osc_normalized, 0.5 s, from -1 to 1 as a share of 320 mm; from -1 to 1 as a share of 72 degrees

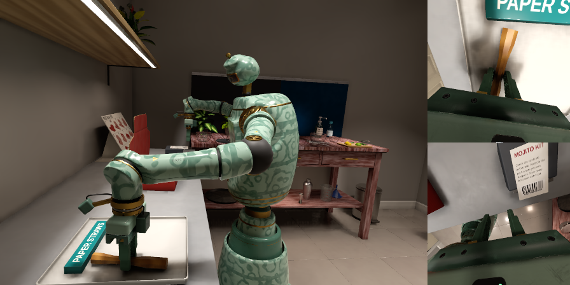R 372 -342 149, 2 1 -100, 0 -100 -1, 37. L 437 605 19, 0 -1 -100, -10 -100 1, 24. Base. Camera 277 1111 384, -4 -98 -17, -100 3 5

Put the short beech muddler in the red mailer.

[0.000, 0.000, 0.000, 0.000, 0.000, 0.000, 0.32, 0.001, 0.000, -0.002, 0.000, -0.006, 0.000, 0.68, 0.000, 0.000, 0.000]
